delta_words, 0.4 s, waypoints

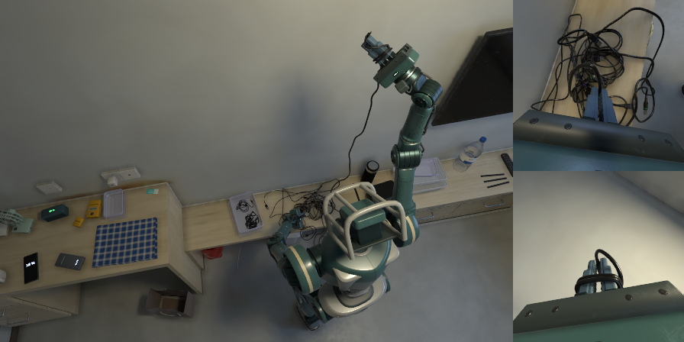R 257 636 753, -74 -41 54, 44 -90 -7, 9. L 148 1913 797, 45 73 52, 20 48 -85, 4. Base. Camera 1998, -6 86 50, 100 7 0

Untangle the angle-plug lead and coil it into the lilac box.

R right 0 tipaway 0 close 9 L up 1 near 1 tipaway 0 close 4 B500500500
